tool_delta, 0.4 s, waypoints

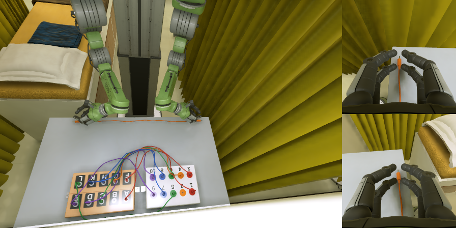R -354 789 432, -86 51 -2, -2 0 100, 9, tips 18 -12 147, 18 13 147, -18 12 147, -18 -13 147. L 283 788 496, 86 50 8, 10 0 -100, 9, tips 18 13 147, 18 -12 147, -18 -12 146, -18 13 147. Base. Camera 851, 14 84 53, 99 -16 0

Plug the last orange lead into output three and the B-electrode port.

R473499530506500496501t500500500i500500500m500500500r500500500 L473502528500500500501i500500500m500500500r500500501 B500500500
